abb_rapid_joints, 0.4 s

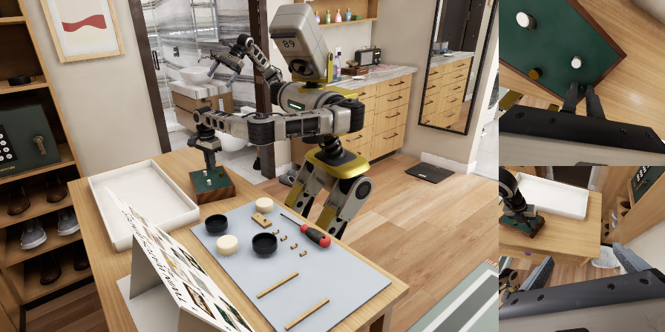R joints 93 116 -35 129 -64 87 -9, 266 -391 1155, 73 7 -68, 38 -86 33, 110. L joints 90 -7 -90 66 -90 90 93, 443 -108 878, 0 0 -100, 33 -95 0, 16. Torso joints 328. Base. Camera 751 995 1408, -36 -83 -43, -90 43 -8
T_ROB_R: MoveAbsJ [92.6,116.0,-34.6,128.8,-63.9,87.5,-8.5], vmax, fine, tool0;
T_ROB_R: g_MoveTo 110.0;
T_ROB_L: MoveAbsJ [90.5,-7.4,-89.7,66.2,-89.7,90.2,92.7], vmax, fine, tool0;
T_ROB_L: g_MoveTo 16.3;
Set_torso [328.0];
Set_base [0.0,0.0,0.0];

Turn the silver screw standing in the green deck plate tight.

T_ROB_L: MoveAbsJ [90.7,-7.5,-90.0,66.3,-89.6,90.0,145.5], vmax, fine, tool0;
T_ROB_L: g_MoveTo 0.3;
